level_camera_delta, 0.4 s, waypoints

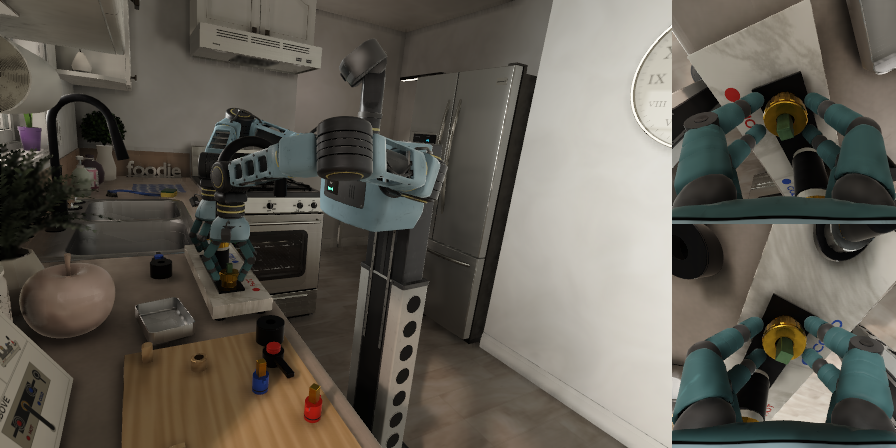R -308 333 958, 0 100 0, 55 0 84, 37, tips 19 -27 131, 19 27 131, -19 27 131, -19 -27 131. L -215 334 793, 0 100 0, -99 0 -14, 37, tips 19 27 131, 19 -27 131, -19 -27 131, -19 27 131. Base. Camera 412, 2 24 97, 100 -9 0

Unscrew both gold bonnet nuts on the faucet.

R500500500500613500500i500500500m500501500r500500500 L500500500500611501499t500500500i500500500m500500500r500500500
